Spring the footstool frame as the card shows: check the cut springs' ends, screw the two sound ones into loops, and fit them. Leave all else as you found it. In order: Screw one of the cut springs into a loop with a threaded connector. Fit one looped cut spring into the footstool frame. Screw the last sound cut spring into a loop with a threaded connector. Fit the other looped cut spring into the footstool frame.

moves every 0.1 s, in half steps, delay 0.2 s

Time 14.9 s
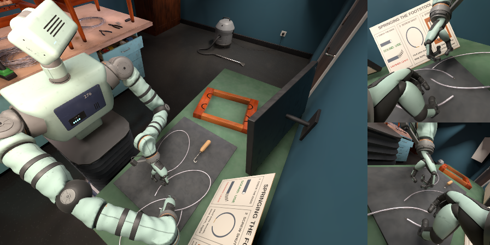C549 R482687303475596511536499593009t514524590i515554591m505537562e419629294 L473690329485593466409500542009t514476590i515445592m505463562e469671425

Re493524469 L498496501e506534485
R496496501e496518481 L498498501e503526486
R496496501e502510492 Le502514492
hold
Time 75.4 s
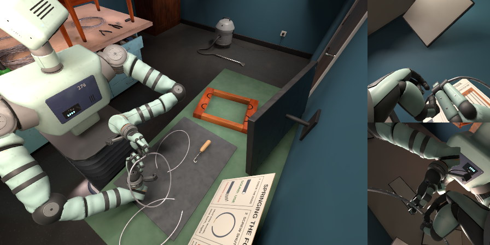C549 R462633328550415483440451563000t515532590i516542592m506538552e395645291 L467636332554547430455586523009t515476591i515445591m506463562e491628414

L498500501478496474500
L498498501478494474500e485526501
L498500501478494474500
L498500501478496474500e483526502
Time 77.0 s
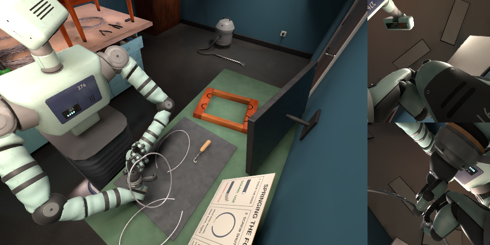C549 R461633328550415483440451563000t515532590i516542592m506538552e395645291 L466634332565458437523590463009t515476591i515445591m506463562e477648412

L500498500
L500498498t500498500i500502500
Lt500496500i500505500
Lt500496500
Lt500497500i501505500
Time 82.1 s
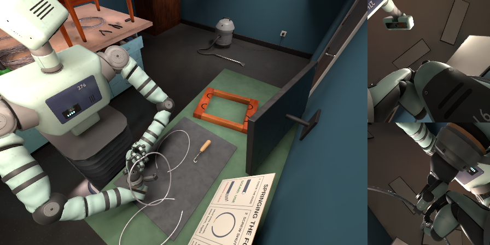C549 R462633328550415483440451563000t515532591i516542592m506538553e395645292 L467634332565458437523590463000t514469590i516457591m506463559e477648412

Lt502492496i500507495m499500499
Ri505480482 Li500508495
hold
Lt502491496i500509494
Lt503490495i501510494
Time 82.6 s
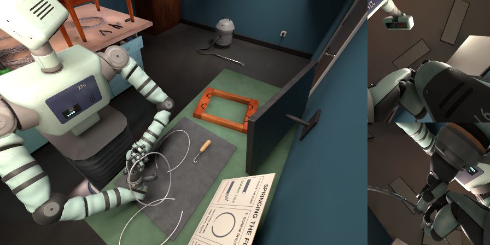C549 R462633328550415483440451563000t515533591i516542592m506538553e395645292 L467634332565458437523590463000t515469590i518457591m505463558e477648412

L498498501
Lt504489494i502510493m500500499
Rt504521482i505481483 L496498501
Rt504522481 Lt504488493i503511491
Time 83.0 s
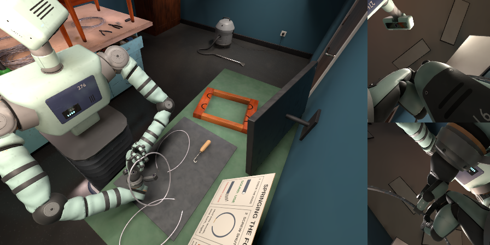C549 R462633328550415483440451563000t515533591i516542592m506538553e395645292 L466634332565458437523590463000t514469590i516457592m505463558e477648412

Rt504523480i505480481 L495498503
Lt504486493i503512491m500500499
hold
Lt504485492i503513490
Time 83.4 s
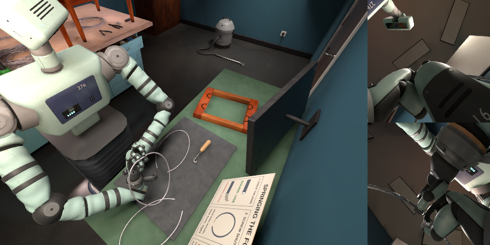C549 R462633328550415483440451563000t515533591i516542592m506538553e395645292 L466634332565458437523590464000t514469590i516458592m505463557e477648412

Lt504485491i504514489
hold
L498496501506502508500t504484490i504515487m500500499
L498494501516504518500
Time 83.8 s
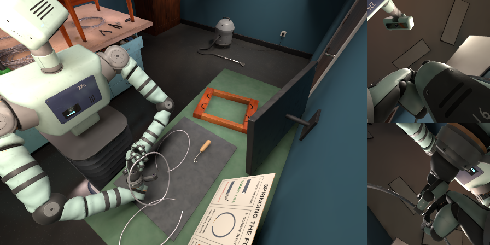C549 R462633328550415483440451563000t515533591i516542592m506538553e395645292 L466635332565458437523590464000t514468590i516457592m505463556e477648412

L498494501521504526500
Rt504521482i505481484 L497494503521504526500t504483489i504516486
Rt504523480i505480481 L498494501522506526500e516486512
Rt504521482i505481484 L498494501522506526500t505482488i505517485m500499499
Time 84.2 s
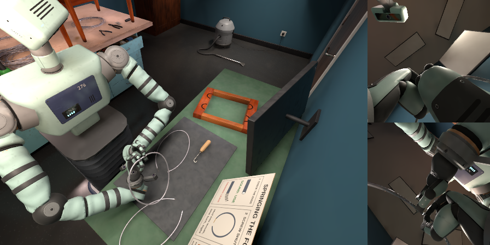C549 R462633328550415483440451563000t515533591i516542592m506538553e395645292 L466635332568473432511596473000t514468590i516457592m505463555e479647415

Rt504522481i505480483 L498494501523504524500
Rt504523480i505480482 L498494501523504524500t505481487i505518483
R500498502500498500500 L498494501522504526500e512490509
L500492502522504526500
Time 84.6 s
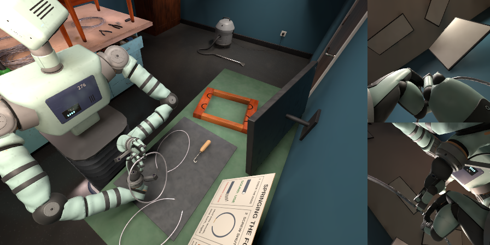C549 R462633328550415483440451563000t515533591i516542592m506538553e395645292 L467635332568499427491599490000t514468590i516457592m505462555e482645418

R498498500 L500492500523504524500t505480486i505519482m500500499
L498494500523504524500
R498498501 L498494500523504524500
Rt504521482i505481484 L500494500523504524500e506492501
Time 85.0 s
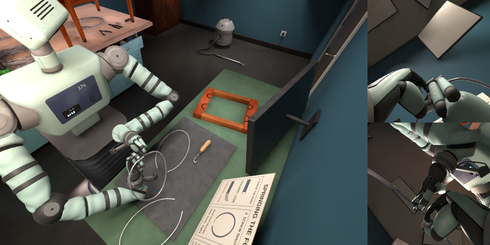C549 R462633328551415483439451563000t515533591i516542592m506538553e395645292 L467635332564525427471595508000t515467590i516458591m505462554e484643420

Rt504523480i505480482 L498494501518504519500t504479485
Li505519482
L498496501
hold
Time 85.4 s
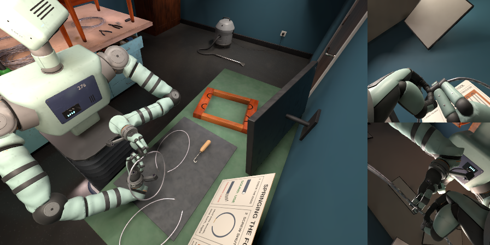C549 R462633328551415483439451563000t515533591i516542592m506538553e395646292 L467636332555548431456586525000t515467590i516458591m505462554e485642421

hold
hold
hold
Lt505478484m500500499
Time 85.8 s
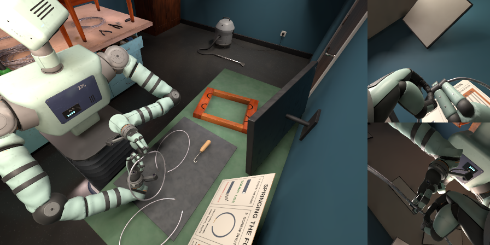C549 R462633328551415483439451563000t515533591i516542592m506538553e395646292 L467636332554548431456586525000t515468590i516459591m505462553e485642421

hold
L498496501503500503500
L500496500511502513500
L500494500520504521500
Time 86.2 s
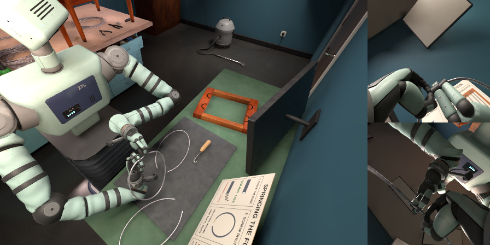C549 R462633328551415483439451563000t515533591i516542592m506538553e395646292 L467636332554549432455586525000t515468591i516459591m505462553e484642421

L500494500521504524500e501498496
Rt504521482i505481484 L498494500521504526500
Rt504522481i505481483 L498494500522504526500
Rt504521483i505482485 L498496500523504524500e496500491
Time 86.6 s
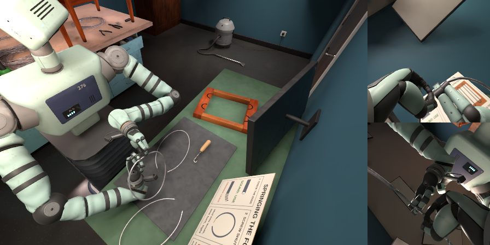C549 R462633328551415483439451563000t515533591i516542592m506538553e395646292 L467636332543566438443573538000t515468591i516459591m505462553e484643420

Rt504523480i505480482 L500496500521506524500
L500494500521506526500t504478483i504517485
L500494500523504524500t504477483i504516486
L500494500523504524500t503480486i503514489
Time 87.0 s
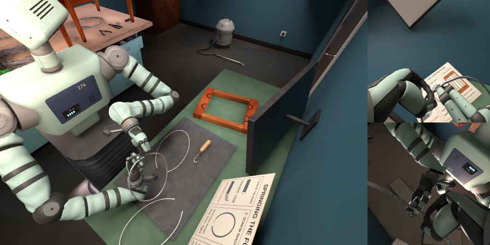C549 R462633328551415483439451563000t515533591i516542592m506538553e395645292 L467636332529580448434556550000t515466591i517462588m505462552e483643419

L500494500521504526500t504482488i503513490m500500501e498496475
L500494498521504524500t507485490i502507496m500500502
L502494499523504524500t507485490i501503500
L502494499522504526500t507484489i501503499
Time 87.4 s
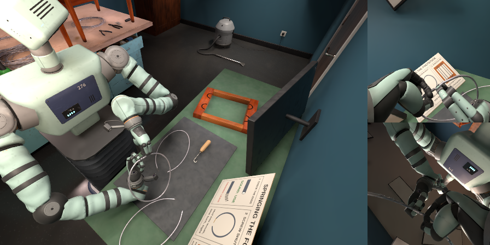C549 R462633328551415483440451563000t515533591i516542592m506538553e395645292 L466637332510592462427533560000t511462589i519471582m505462553e482644414

L500496498521504524500t507484488i501504497
L502496500520504521500t508483487
L502496500i501505496
L502496500503500503500t508483486
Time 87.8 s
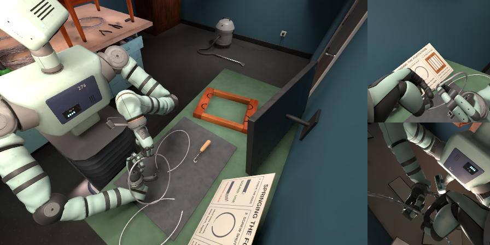C549 R462633328551415483440451563000t515533591i516542592m506538553e395646292 L466637332491597478426508566000t510461590i519471584m505462554e482640409

Lt508482486i501505495
Lt508482485
Lt508482485i501506495m500500499
Lt509481484i502506494
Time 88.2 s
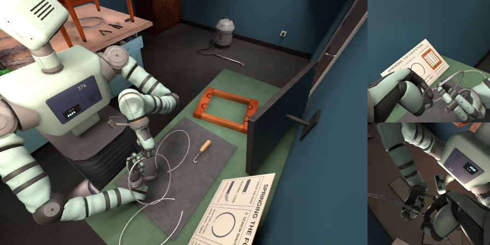C549 R462633328551415483440451563000t515533591i516542592m506538553e395646292 L466636332485597483426500568000t510461590i519471584m505462554e484638408

hold
L500496500503500503500t509481483
R494498507 L500498502511502513500t509480483i502507494
R494498509498498500500 L501498504520502521500t509480482
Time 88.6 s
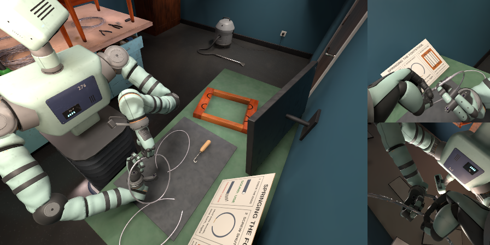C549 R462633328550415483440451563000t515533591i516542592m506538553e395646292 L466636332485597483426500568000t510460590i519471583m505462554e484638408

R494498509 L501498504521502524500i502507494m500500499e514470493
R494498509498498500500 L501498502521504524500t509482483i501504497
R493500511 L501496504521504524500t508487488i500499502
R493500511498498500500t506524478 L501496504521504524500t507491492i499496505m500500501
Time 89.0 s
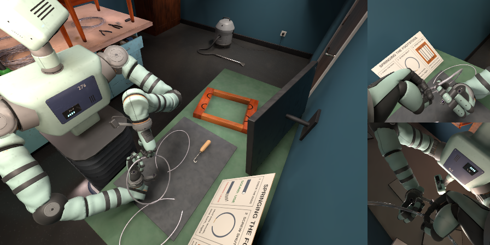C549 R462633328550415483440452563000t514533591i516542592m506538553e395645291 L465637333471596496429481568000t511455588i520477578m505462553e486633407

R491500510 L501496502521504524500t506494494i498494506
R494498509t507522480i505481484 L501498504521504524500t505495496i498494506m500500502e504480491
R496496507498500500500t507519485i504484488 L499500506519504523500t506496496
R496496507t506515488i503488491m500500499 L499498506519504523500t506495495i499495505
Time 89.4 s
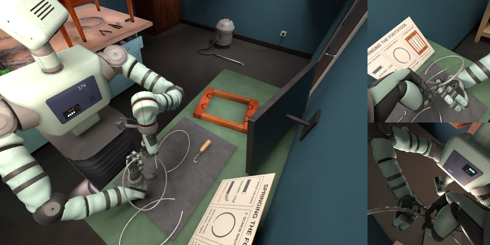C549 R461633330550415485439452563000t512534590i516542592m506538553e396645292 L464637335454588512438458566000t511453586i520476579m505462553e489625406

R496496507498498500500t506512492i502491495 L499498506521504524500t504510504i497482512m500501503
R496496507t505509494i501494497 L499500506521504524500m500501505
R495498505498500500500t505506496i501497498m500500502 L497500505519504523500m500501505
R495496505t503504497i500497498m500499504 L497498503516504520500t505503501i498490509m500500504
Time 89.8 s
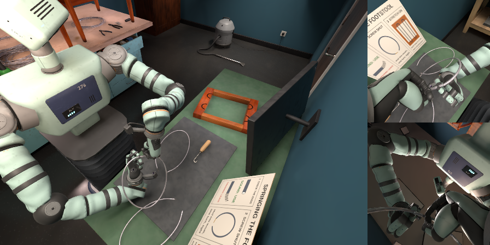C549 R461633331550415486439453564000t513533590i516542592m506538552e396645292 L464636336439574527450437559000t511453587i520475579m505463555e491621405

R497496503m500499504 Lt505503500i498490507
Rt502504498m500499504
Lm500500501
hold
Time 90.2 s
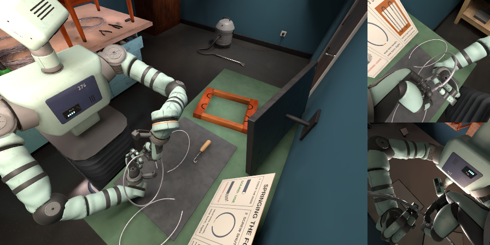C549 R460633332550415486439454564000t514532590i516543592m506537555e396645291 L463636337430562536461425553000t510460591i518468584m505463561e491617403

Lt505498499i499496505m500500499
Lt505502500i498491507m500500501
hold
Lt505498499i499496505m500500499
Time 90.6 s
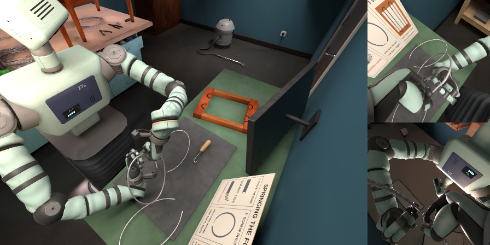C549 R460633332550415486439454564000t515532590i516542592m506536557e396645291 L463636337430562536461425553000t510461591i518467584m505463561e491617403

Lt505502500i498491507m500500498
Lt505498498i499496504
Li499496504m500500498
Lm500500498
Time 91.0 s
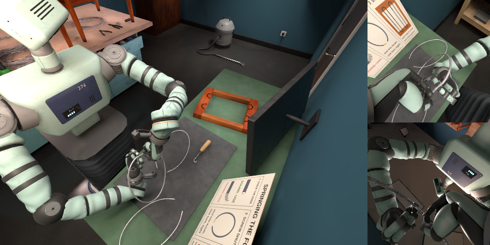C549 R460634332550415486439454564000t515532590i516542592m506536557e396645291 L463636337430562536461425553000t510461591i518467585m505463561e491617403

Lm500500498
hold
Lm500500499
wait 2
Lt505499499
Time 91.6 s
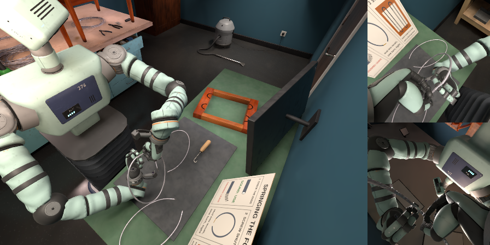C549 R460634332550415486439454564000t515532590i516542592m506536557e396645291 L463636337430562536461425553000t510461591i518468584m505463557e491617403

hold
hold
hold
hold
hold
Lt505498498
hold
hold
hold
Lt505499499
hold
hold
hold
hold
hold
hold
Lt505498498
hold
hold
hold
Lt505499499
hold
hold
hold
hold
hold
Lt505498498
hold
hold
hold
Lt505499499
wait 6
Lt505498498
hold
hold
hold
Lt505499499
